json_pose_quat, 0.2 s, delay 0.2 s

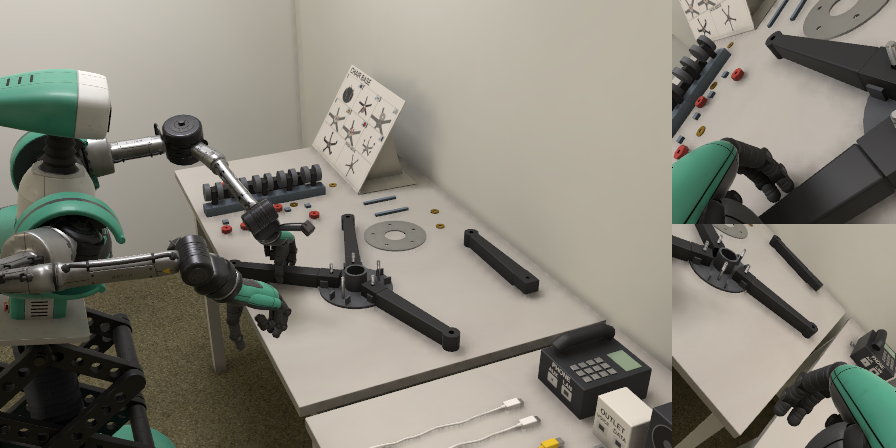R 348 -453 183, 0 0 -100, 96 27 0, 50, tips 15 14 124, 23 79 125, 6 79 125, -10 40 66, -22 39 60. L 529 -16 27, -2 0 -100, -57 -82 1, 50, tips 15 -14 124, 23 -79 125, 6 -79 125, -10 -40 66, -21 -39 60. Base. Camera 102 -1508 954, 31 83 -46, 93 -37 -3
{"right": {"position": [0.348, -0.453, 0.183], "rotation": [0.001, 0.605, 0.796, -0.002], "gripper": 0.050, "thumb": [0.015, 0.014, 0.124], "index": [0.023, 0.079, 0.125], "middle": [0.006, 0.079, 0.125], "ring": [-0.010, 0.040, 0.066], "little": [-0.022, 0.039, 0.060]}, "left": {"position": [0.529, -0.016, 0.027], "rotation": [0.001, 0.954, -0.300, -0.010], "gripper": 0.050, "thumb": [0.015, -0.014, 0.124], "index": [0.023, -0.079, 0.125], "middle": [0.006, -0.079, 0.125], "ring": [-0.010, -0.040, 0.066], "little": [-0.021, -0.039, 0.060]}, "base": [0.000, 0.000, 0.000]}

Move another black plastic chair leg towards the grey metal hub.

{"right": {"position": [0.347, -0.453, 0.184], "gripper": 0.051, "index": [0.023, 0.080, 0.125], "little": [-0.021, 0.039, 0.060]}, "left": {"position": [0.528, -0.016, 0.086], "rotation": [0.003, 0.954, -0.301, -0.006]}}
